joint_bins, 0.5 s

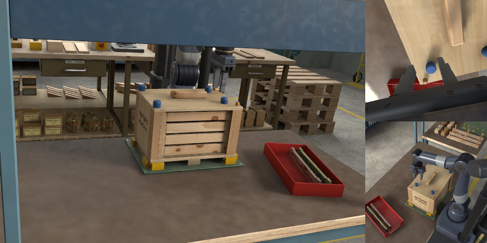R joints 2 12 90 0 78 -92, 430 -10 289, 0 0 -100, -100 -1 0, 46. Torso joints 481. Base. Camera 1649 -642 635, -87 36 -34, 35 93 10

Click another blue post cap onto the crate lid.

113 126 129 127 128 143 106 128 128 128 128
